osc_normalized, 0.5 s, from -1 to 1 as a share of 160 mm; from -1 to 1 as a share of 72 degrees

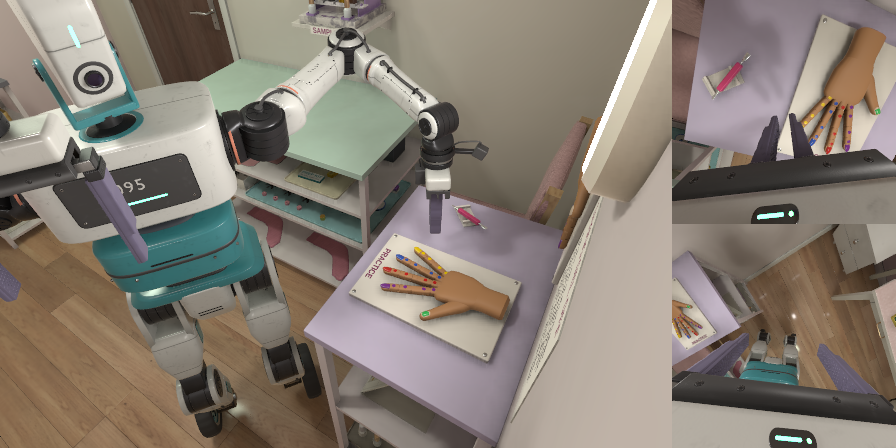R 372 -26 422, 0 0 -100, 0 -100 0, 128. L 169 570 77, 9 2 -100, 89 -44 8, 20. Base. Camera 751 183 739, -70 18 -69, 32 94 -9

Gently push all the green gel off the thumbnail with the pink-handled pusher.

[0.000, 0.000, 0.000, 0.000, 0.000, 0.000, -1.00, -0.090, 0.354, 0.011, -0.097, -0.103, 0.717, 0.69, 0.000, 0.000, 0.000]
